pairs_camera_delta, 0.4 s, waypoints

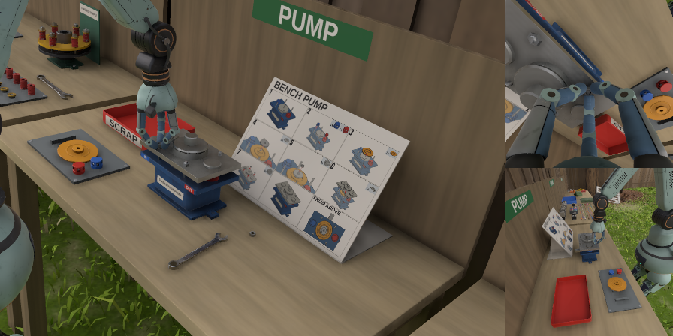R -218 -61 1353, -3 88 48, -86 -26 43, 9, tips 0 -13 147, 11 5 147, -10 6 146. Base. Camera 758, 12 -87 -48

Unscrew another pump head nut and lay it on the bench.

position x=+0 y=+0 z=-1 rotation rx=+0.9 ry=-45.7 rz=-25.3 grip=-9 thumb thumb_x=-1 thumb_y=+6 thumb_z=-3 index index_x=-4 index_y=-2 index_z=-2 middle middle_x=+5 middle_y=-3 middle_z=-2 | base forward=+0 left=+0 turn_left=+0.0
